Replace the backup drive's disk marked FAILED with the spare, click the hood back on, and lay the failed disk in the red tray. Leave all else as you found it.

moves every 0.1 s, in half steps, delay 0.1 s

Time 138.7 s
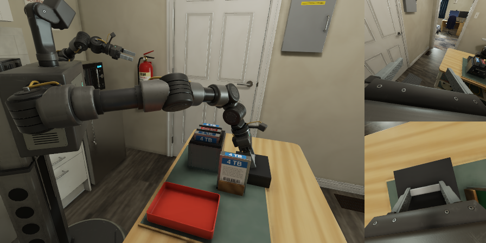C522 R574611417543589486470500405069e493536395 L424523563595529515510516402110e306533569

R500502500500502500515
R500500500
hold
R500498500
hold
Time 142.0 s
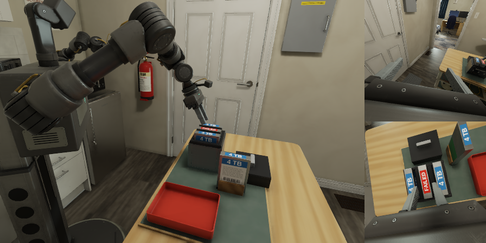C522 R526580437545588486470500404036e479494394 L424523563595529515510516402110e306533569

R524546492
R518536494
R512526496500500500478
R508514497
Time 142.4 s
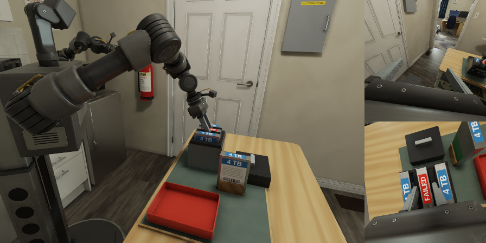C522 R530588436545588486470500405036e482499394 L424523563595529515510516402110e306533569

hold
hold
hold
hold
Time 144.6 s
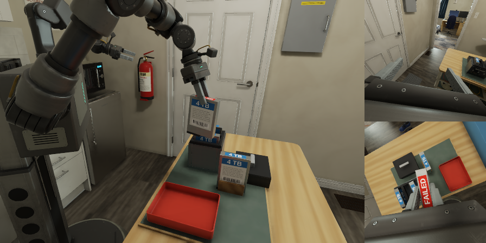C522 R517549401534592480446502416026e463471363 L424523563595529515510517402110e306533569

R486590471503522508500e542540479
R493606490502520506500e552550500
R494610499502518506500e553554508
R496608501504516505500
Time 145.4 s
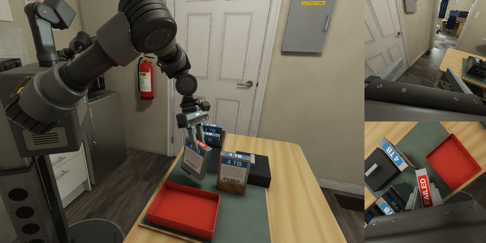C522 R515588397524594477429501429026e482492363 L424523563595529515510517402110e306533569

R496520501
R496506501
hold
hold
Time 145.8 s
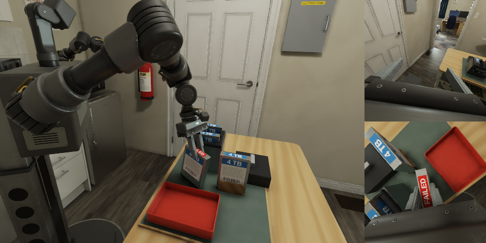C522 R515593397524594477429501429026e483494364 L424523563595529515510516402110e306533569

hold
R500502500500502503518
R500500500
R499500498501500502500
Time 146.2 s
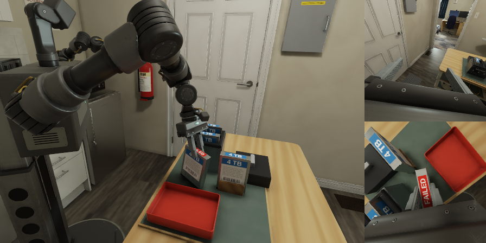C522 R515593397523595477429500430037e483495364 L424523563595529515510516402110e306533569

R499498498
hold
R500496500
R498486504
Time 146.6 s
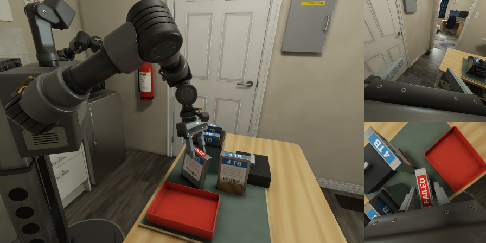C522 R515592397523595477429500430044e483494363 L424523563595529515510517402110e306533569

R493472507
R491450511498492497500
R497436512496482495500
R520442503494474492500
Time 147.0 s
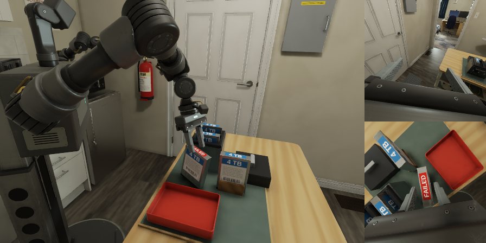C522 R514583399526594478433501426044e479489363 L424523563595529515510516402110e306533569

R546464491494468492500
R572484480493464490500
R588494475495464489500
R590498471495466489500
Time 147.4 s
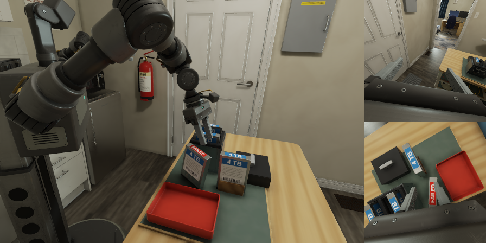C522 R529578396538591482456501410044e478488359 L424523563595529515510516402110e306533569

R581496476495468489500e512526466
R557498480494476492500e512524472
R535500490496486495500
R516500495
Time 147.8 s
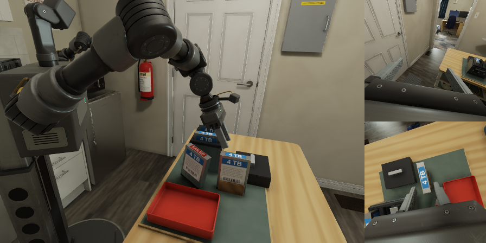C522 R540578392544588485470499405044e480492354 L424523563595529515510517402110e306533569

R504500499500498497500
hold
hold
hold
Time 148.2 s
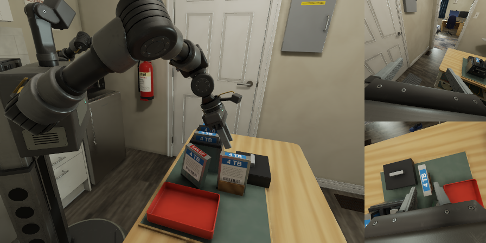C522 R540578392545588486470500405044e480493354 L424523563595529515510517402110e306533569

R506508498500500500496
R510518497e514522495
R518532494501500502500e520538490
R522542494e521542492
R524546492500498500500e522546494
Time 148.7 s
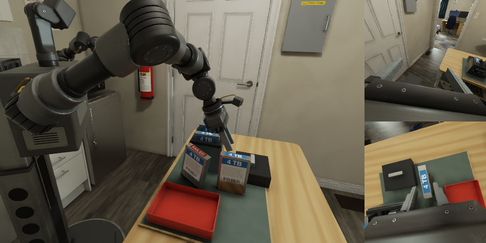C522 R543584391545588486470500405040e484499353 L424523563595529515510517402110e306533569

R524544495e524548492
R518536494
R512526496500500500474
R508514497
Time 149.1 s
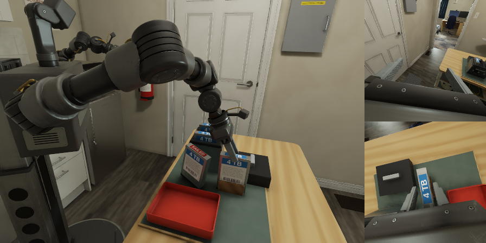C522 R547591390545588486471500404040e488506352 L424523563595529515510516402110e306533569

hold
R500502500
hold
hold
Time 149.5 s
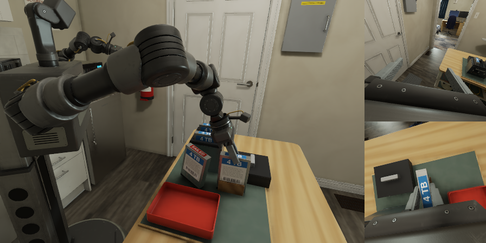C522 R548592390545588486471500404026e488507352 L424523563595529515510516402110e306533569

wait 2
R500486500
R500466500
R500430500
R497398502
R495382506
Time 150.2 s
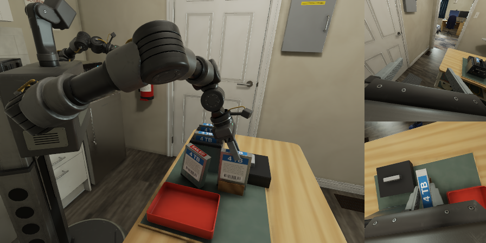C522 R548581390544589486471500404026e485501352 L424523563595529515510517402110e306533569

R494380512
R493386520e461432528
R489390533e456426545
R479402552e461438555
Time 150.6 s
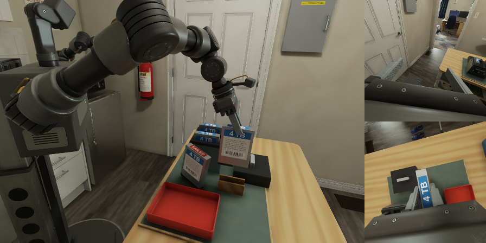C522 R547560393544589486471500404026e477488357 L424523563595529515510517402110e306533569

R470418571e466446569
R466450589e470458581
R463478599e478474585
R460496605e485488588
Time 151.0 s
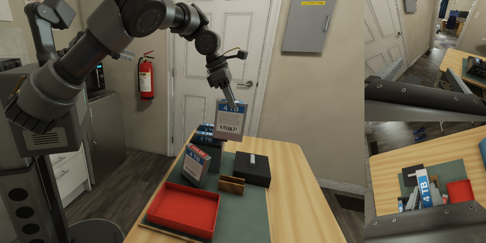C522 R541547408545588486471500404026e472479372 L424523563595529515510517402110e306533569

R460500605e477488591
R462502597e475492588
R465500585e479498577
R474498559
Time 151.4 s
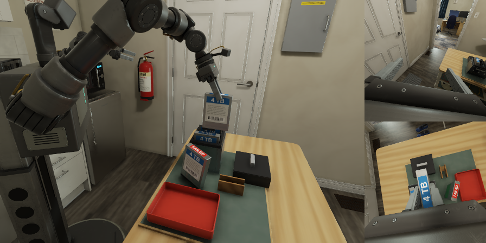C522 R532548431545588486471500404026e467478390 L424523563595529515510516402110e307533569

R485498533
R494498509
hold
hold
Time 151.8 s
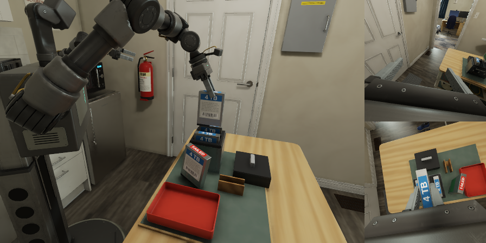C522 R530548436545588486471500404026e467479393 L424523563595529515510516402110e306533569

hold
hold
hold
R500510500
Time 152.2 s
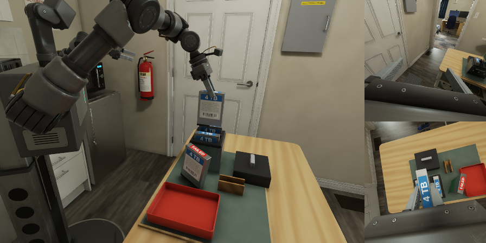C522 R530548436545588486471500404026e467479393 L424523563595529515510516402110e306533569

R500526500
R498538501500502500500
R498540501
R498538501
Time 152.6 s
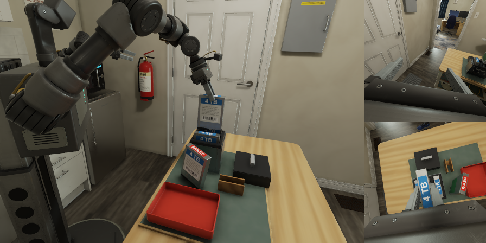C522 R531554436545588486470500405026e470482393 L424523563595529515510516402110e306533569

R497532500
R497530500
R497532500
R497550500
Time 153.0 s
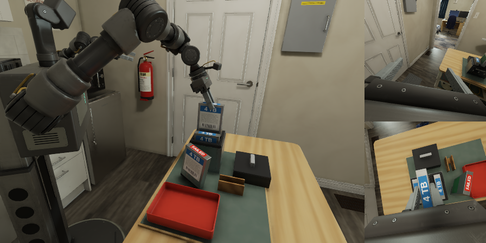C522 R531562436545588486470500405026e473485393 L424523563595529515510516402110e306533569

R497568500e524530505
R498582501e526538508
R498584501e527542510
R497572500e523540508
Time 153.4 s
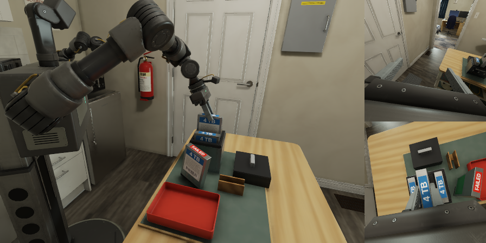C522 R531580436545588486470500405026e478493394 L424523563595529515510517402110e306533569

R497552500e517530507
R497532500e511520505
R497518500e506512505
Re502506503
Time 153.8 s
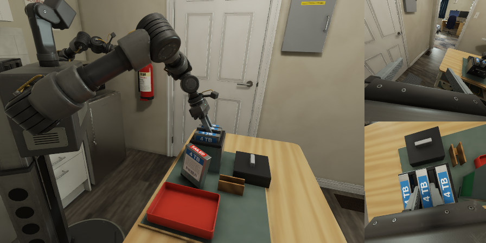C522 R531588436545588486470500405026e481498395 L424523563595529515510516402110e306533569

hold
hold
R500502500500500500510
hold
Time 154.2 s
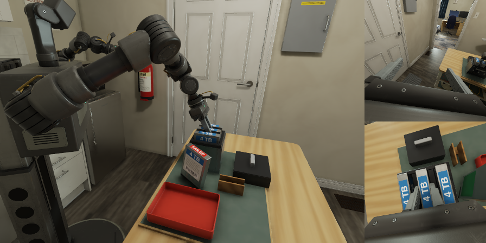C522 R530588436545588486470500405026e481498395 L424523563595529515510516402110e306533569

hold
R502498499
hold
R499496498
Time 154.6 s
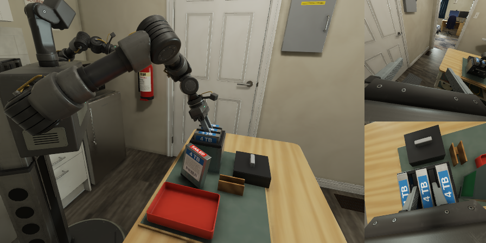C522 R530589436545588486470500405036e481498395 L424523563595529515510516402110e306533569

R496488501
R494474502
R494450502
R500436497500500500540
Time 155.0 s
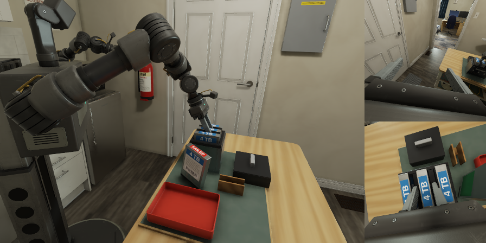C522 R530585436545588486470500405036e479495395 L424523563595529515510516402110e306533569

R523448488499500498540
R550472476499500498540
R577494464499500498540
R594504456499500498536
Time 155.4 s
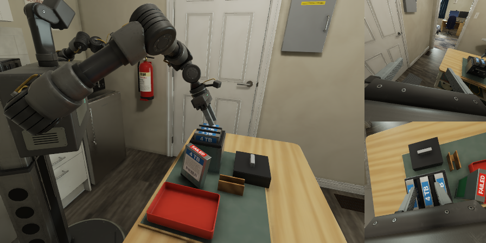C522 R536576433546588485470500405061e479494392 L423523563595529515510516402110e306533569

R599510453e530542483
R595518453500500497500e535554484
R584542459e538566487
R571564465e536574491
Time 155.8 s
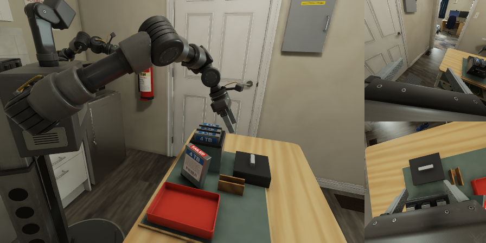C522 R556579424546587485470500405090e486504389 L424523563595529515510516402110e306533569

R551578475e532576494
R531580485
R515558494
R506532498
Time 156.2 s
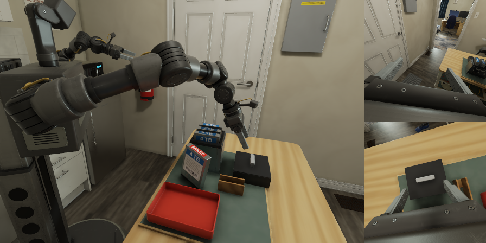C522 R566595419546587485470500405090e491517389 L424523563595529515510517402110e306533569

R502512499
hold
hold
R504510499500500500494
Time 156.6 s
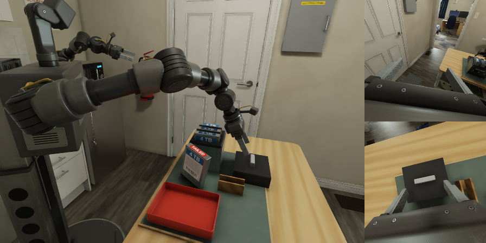C522 R566597419547587485470500405090e492518389 L424523563595529515510516402110e306533569

R509518499
R516532498e508538504
R522540496e509548506
R526548491e507548510
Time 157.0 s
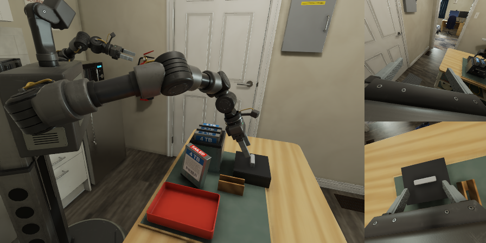C522 R568601419547587485470500405084e493525390 L423523563595529515510516402110e306533569

R526546491e504542512
R520536493499500498500e503538510
R512524496500500497473
R506514498
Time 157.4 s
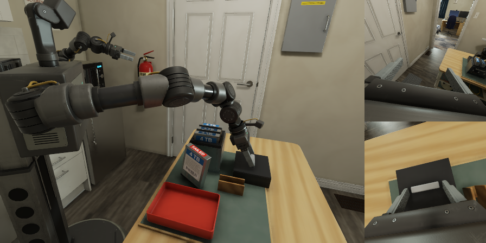C522 R573610417547587485470500405084e494533392 L424523563595529515510517402110e306533569

hold
R502502499
hold
hold
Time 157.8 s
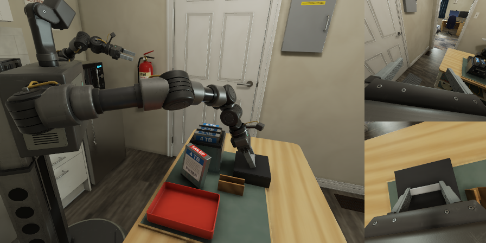C522 R573611417548587485470500405069e494533392 L424523563595529515510516402110e306533569

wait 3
R500486500
R500464500
R500430500
R500400500
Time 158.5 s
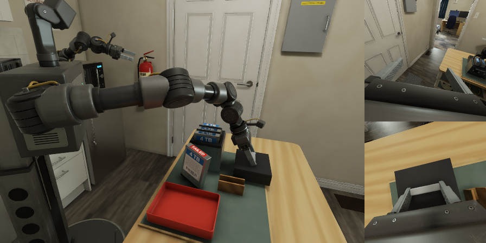C522 R574604417547587485470500405069e493529392 L424523563595529515510517402110e306533569

R500384500
R498382501
R492382503
R483388507
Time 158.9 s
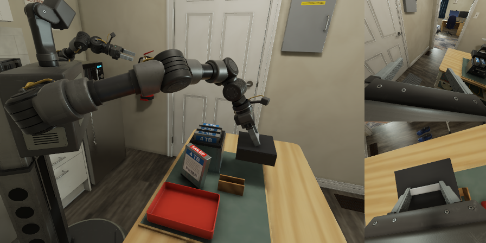C522 R573581417547587485470500405069e490517394 L424523563595529515510516402110e306533569

R457406519
R428432530e476426480
R407462538e473424473
R397486542e470432482
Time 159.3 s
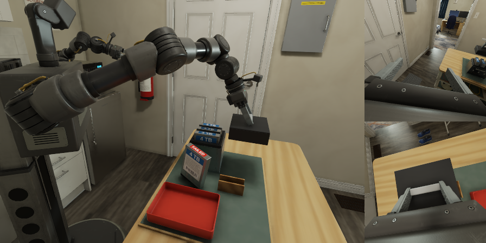C522 R558565424548586485470500405069e484502391 L424523563595529515510516402110e306533569

R393502546e468442494
R393506546e469450505
R396506544e466454515
R408504537e465460520
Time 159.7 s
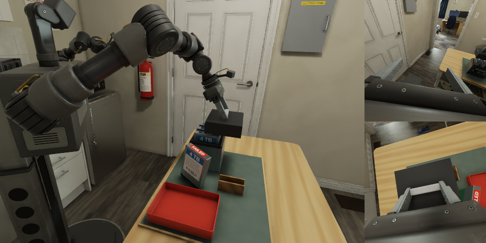C522 R537566433548586485470500405069e478491391 L424523563595529515510516402110e306533569

R434504525
R462504515
R485504506
hold
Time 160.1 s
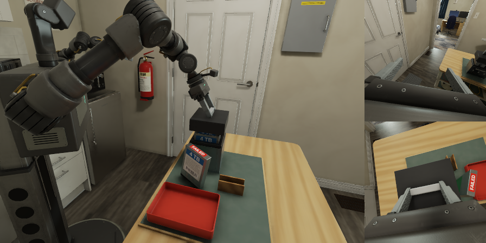C522 R529567436548587485470500405069e475488393 L424523563595529515510516402110e307533569

hold
hold
hold
hold
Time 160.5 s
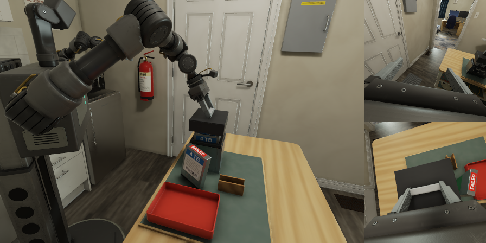C522 R529567436548587485470500405069e475488393 L424523563595529515510516402110e307533569

R500512500
R500528500
R500542500
R500548500
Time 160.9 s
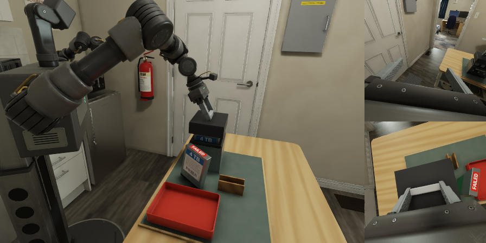C522 R529572436548587485470500405069e477490393 L424523563595529515510516402110e307533569

R500544500
R500534500
R498526501
R498524501
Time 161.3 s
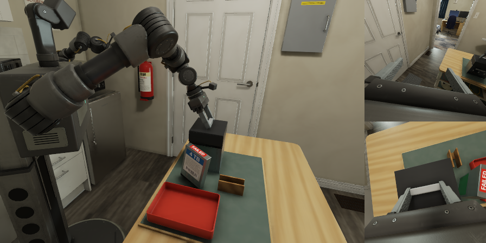C522 R530581436548587485470500405069e479495394 L424523563595529515510516402110e307533569

R498522501
R500522500
R500524500
hold
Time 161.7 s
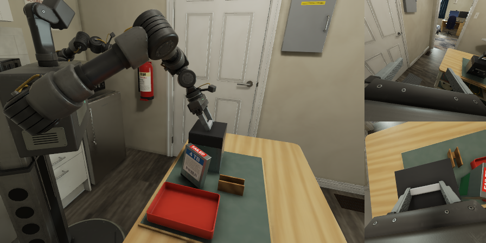C522 R530581436548586485470500405069e480496395 L423523563595529515510516402110e306533569

hold
R500508500
R500498500
R500494500
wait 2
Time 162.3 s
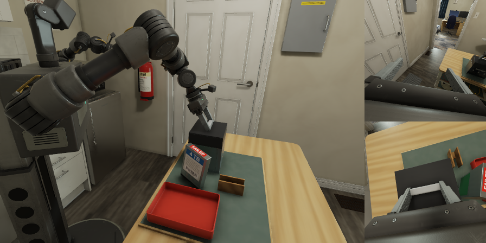C522 R530581436548586485470500405069e480496394 L424523563595529515510516402110e307533569

R500498500500498503516
hold
hold
hold
hold
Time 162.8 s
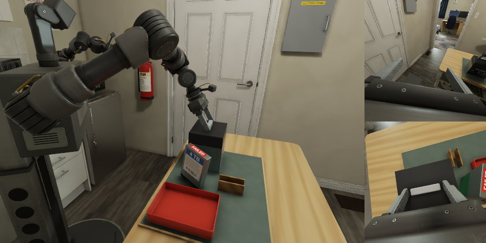C522 R530581436548587485470500405085e480495394 L424523563595529515510516402110e306533569

R497496500
R491484501e490484503
R484470502502500499525
R479460488502496493500
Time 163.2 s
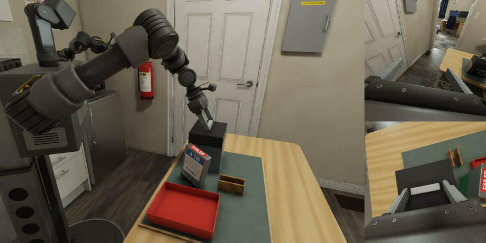C522 R528578437548587485470500404085e478493394 L424523563595529515510516402110e306533569

R478454466505490489500
R485460435507482483500
R491472413509476479500
R493478401511474475500
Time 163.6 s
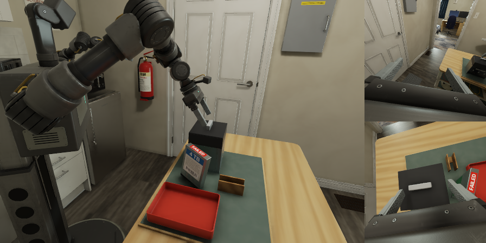C522 R525570428557582493480506402110e476485376 L423523564595529515510516402110e306533569

R494478403511474475500e486490352
R492476404511474475500e480504346
R490478408510474473500
R488484412510472473500e482566325
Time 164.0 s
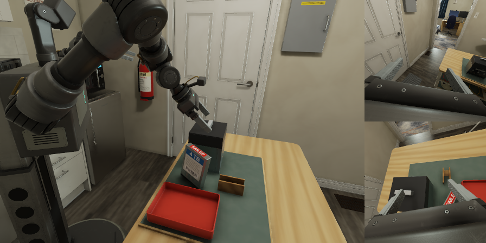C522 R523565406572568514503517401110e473486344 L424523563595529515510516402110e306533569

R489494417511472475500e474600318
R485508429511474475500e467624329
R480522445511474475500e454638345
R478532466510478476500e450634373
